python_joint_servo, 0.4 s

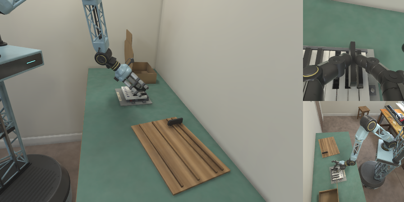R joints -30 47 15 122 32 -43 61, 650 433 95, 71 27 -65, 44 -89 11, 3, tips 0 -15 175, 30 95 176, 0 12 177, -30 98 175. Torso joints 579. Base. Camera 879 -593 555, -12 87 -47, 98 18 10
arm.servo_j([-0.516, 0.823, 0.258, 2.121, 0.562, -0.756, 1.060])
arm.gripper.move(0.003)
arm.move_thumb(0.000, -0.015, 0.175)
arm.move_index(0.030, 0.095, 0.176)
arm.move_middle(0.000, 0.012, 0.177)
arm.move_ring(-0.030, 0.098, 0.175)
torso.move(0.579)
base.move(0.000, 0.000, 0.000)

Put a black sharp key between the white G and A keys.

arm.servo_j([-0.522, 0.845, 0.261, 2.114, 0.560, -0.771, 1.065])
arm.gripper.move(0.000)
arm.move_thumb(0.000, 0.003, 0.167)
arm.move_index(0.030, 0.094, 0.176)
arm.move_middle(0.000, -0.015, 0.163)
arm.move_ring(-0.030, 0.098, 0.176)
base.move(0.000, 0.000, 0.001)
